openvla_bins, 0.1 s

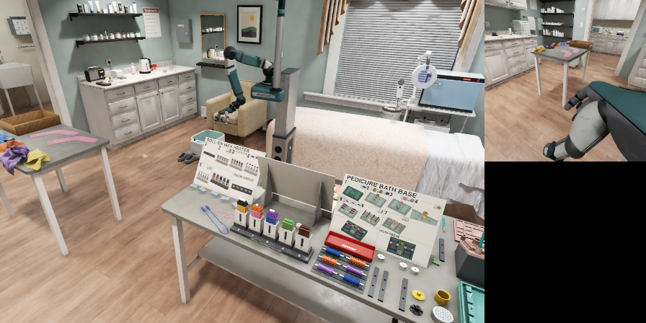R -167 -301 2222, -22 97 -14, -94 -18 30, 46, tips 15 5 124, 15 88 125, 6 44 74. Base. Camera 958, 1 -89 -46

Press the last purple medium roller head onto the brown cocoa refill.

128 128 128 128 128 128 121 128 128 128 128 128 128 128 128 128 106 128 120
